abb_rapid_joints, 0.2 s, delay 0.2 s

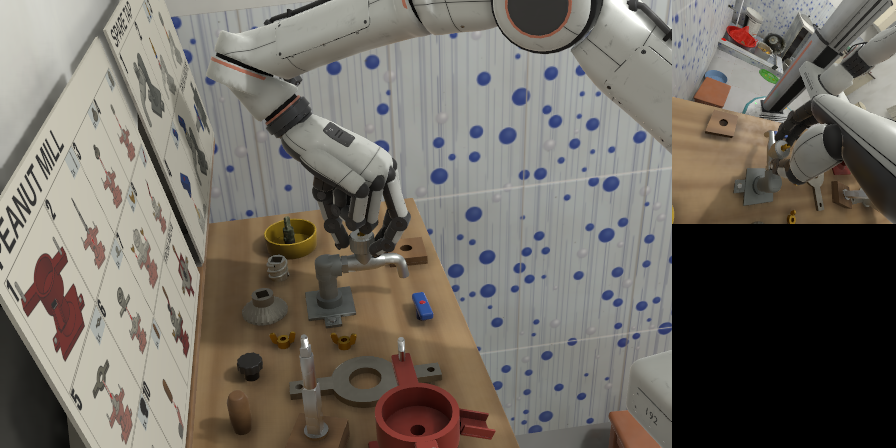R joints 47 44 67 -57 133 118, 395 -436 109, 1 1 -100, -82 57 0, 32, tips 21 38 177, 35 91 178, 8 91 178, -14 61 79, -32 60 72. Torso joints 464. Base. Camera 654 479 668, -21 -85 -49, -96 28 -9
MoveAbsJ [47.5,44.1,66.8,-56.5,133.2,118.4], vmax, fine, tool0;
g_MoveTo 31.7;
Set_thumb [21.0,38.0,177.0];
Set_index [34.6,91.1,178.1];
Set_middle [8.4,90.7,178.2];
Set_ring [-14.3,61.4,79.5];
Set_little [-31.7,59.5,72.2];
Set_torso [464.4];
Set_base [0.0,0.0,0.0];

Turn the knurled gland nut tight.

MoveAbsJ [39.8,31.5,87.5,-61.8,103.3,102.2], vmax, fine, tool0;
g_MoveTo 47.4;
Set_thumb [21.3,31.8,176.9];
Set_index [33.6,101.4,177.6];
Set_middle [8.4,101.1,177.7];
Set_ring [-14.2,56.2,89.4];
Set_little [-30.0,55.7,81.7];
Set_base [0.0,-0.2,0.0];
